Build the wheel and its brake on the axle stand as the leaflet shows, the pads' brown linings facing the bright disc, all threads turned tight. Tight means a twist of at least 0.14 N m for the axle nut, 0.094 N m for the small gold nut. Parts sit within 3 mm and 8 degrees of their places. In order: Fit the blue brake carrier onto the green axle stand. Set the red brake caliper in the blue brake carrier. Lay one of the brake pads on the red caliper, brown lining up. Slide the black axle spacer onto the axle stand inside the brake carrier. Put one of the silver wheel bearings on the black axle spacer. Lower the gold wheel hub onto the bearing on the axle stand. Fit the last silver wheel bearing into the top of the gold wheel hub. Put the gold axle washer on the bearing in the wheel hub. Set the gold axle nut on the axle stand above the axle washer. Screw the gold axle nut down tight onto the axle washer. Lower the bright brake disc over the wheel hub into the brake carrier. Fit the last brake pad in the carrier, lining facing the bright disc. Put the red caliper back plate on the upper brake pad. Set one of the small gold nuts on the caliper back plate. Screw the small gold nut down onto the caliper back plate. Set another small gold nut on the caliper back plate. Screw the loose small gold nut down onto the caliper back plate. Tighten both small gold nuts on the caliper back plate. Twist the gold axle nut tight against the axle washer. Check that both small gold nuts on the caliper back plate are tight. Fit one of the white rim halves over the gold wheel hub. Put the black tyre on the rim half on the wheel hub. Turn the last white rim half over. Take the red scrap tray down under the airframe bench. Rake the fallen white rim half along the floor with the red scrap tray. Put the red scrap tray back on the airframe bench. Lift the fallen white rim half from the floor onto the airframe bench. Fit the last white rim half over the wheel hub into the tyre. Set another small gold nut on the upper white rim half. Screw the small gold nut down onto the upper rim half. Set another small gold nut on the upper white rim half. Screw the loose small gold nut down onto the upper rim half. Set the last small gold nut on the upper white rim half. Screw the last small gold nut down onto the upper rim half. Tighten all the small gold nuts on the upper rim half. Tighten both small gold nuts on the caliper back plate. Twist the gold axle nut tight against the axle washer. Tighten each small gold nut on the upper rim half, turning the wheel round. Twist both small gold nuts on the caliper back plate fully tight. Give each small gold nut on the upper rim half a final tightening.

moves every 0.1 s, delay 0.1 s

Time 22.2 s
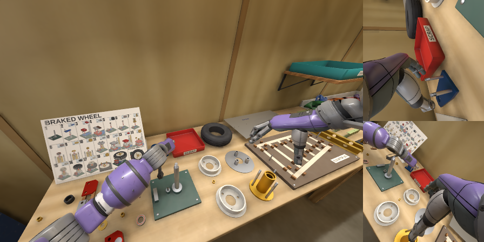C533 R570562316500600500431500573096t515488623i521606624m504606625r487607622e620555247 L476618371451562562421500438068t515495624i524412626m506412625r490460566e432592270 E501533

L500508500
hold
hold
hold
Li501499500
Li502499500
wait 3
L500501500t500494500i501504500m500505500
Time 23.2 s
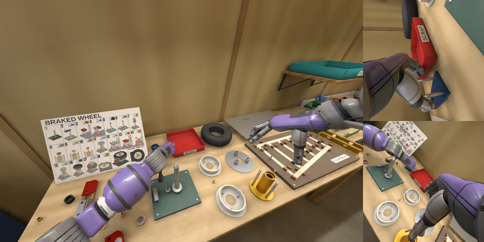C533 R570562316500600500431500573096t515488623i521606624m504606625r487607622e620555247 L476622370452562562421500439068t515495624i523412626m506412625r490460566e433593269 E501533

hold
Lt500495500i500504500m500505500
L500499500500500500500t500495500i500504500m500505500
L500499500i500505500m501505500
Lt500496500i500505500m501505500
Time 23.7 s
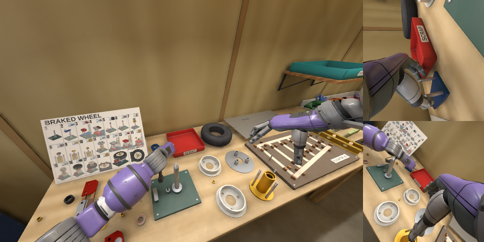C533 R570562316500600500431500573096t515488623i521606624m504606625r487607622e620555247 L476622370452562562421500439054t515488624i524418626m506420625r490460566e433593269 E501533

Lt500496500i500505500m500505500
Lt500496500i500505500m500505500
Lt500501500i500506500m500505500
Lt500497500i499502500m500501500
Lt501488499i499504499m500503499r500500499
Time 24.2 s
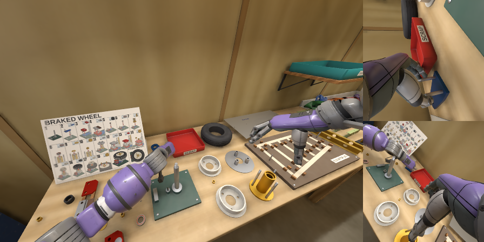C533 R570562316500600500431500573096t515488623i521606624m504606625r487607622e620555247 L476622370452562562421500439046t515486624i524425626m506426625r490460566e432593269 E501533

Lt501479497i499507499m500506498r500500497
Lt502478496i499510498m500508497
Lt501479496i499512498m500510497r500500497
Li499513497m499511497r500500497
Li499513498
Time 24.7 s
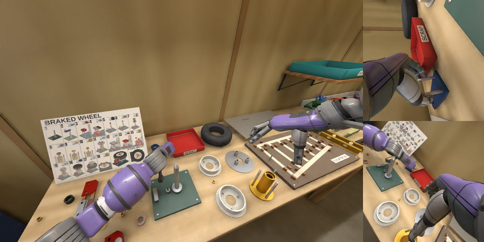C533 R570562316500600500431500573096t515488623i521606624m504606625r487607622e620555247 L476622370452562562421500439042t515483624i524424626m506427625r490460562e432593269 E501533

Lm500509498r500500497
L500495500
L500486500t501479496r500499497
L500472499500502500500
L500458495500505500500
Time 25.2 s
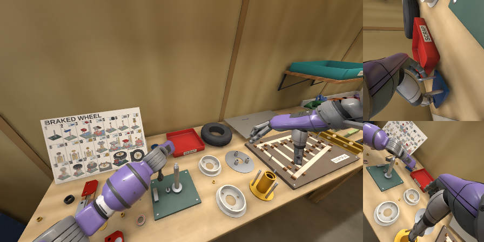C533 R570562315500600500431500573096t515488623i521606624m504606625r487607622e620555247 L476618370452562562421500439042t515483624i525424626m506428626r490459557e432592269 E501533

L498450489500510500500r500499499e472482507
L498448483500515500500e463477505
L497448480500519500500
L497448479500520500500
L497451479500520500500
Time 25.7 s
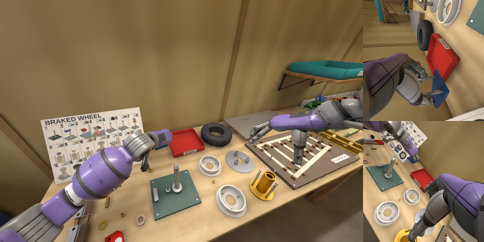C533 R570562316500600500431500573096t515488623i521606624m504606625r487607622e620555247 L475593363468562572408500460042t515482625i525424626m506428626r490458556e418583272 E501533

L498457479500520500500
L497463480500521500500
L497469480500521500500
L497475480500520500500
L497480480500520499500
